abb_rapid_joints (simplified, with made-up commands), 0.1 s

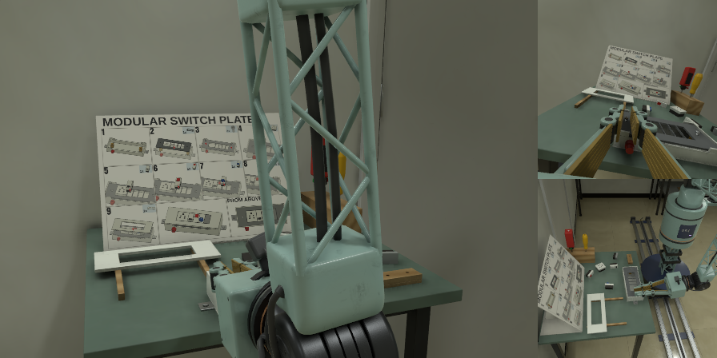R joints 11 71 116 -101 81 3, 635 -445 58, -1 -98 -18, -100 -1 7, 16. Torso joints 152. Camera 812 219 344, -33 -92 -20, -94 33 1
MoveAbsJ [10.5,70.8,116.0,-101.4,80.9,2.9], v10, fine, tool0;
g_MoveTo 16.0;
Set_torso [151.9];

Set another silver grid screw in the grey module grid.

MoveAbsJ [11.5,67.9,118.1,-101.9,78.7,4.6], v150, fine, tool0;
g_MoveTo 55.8;
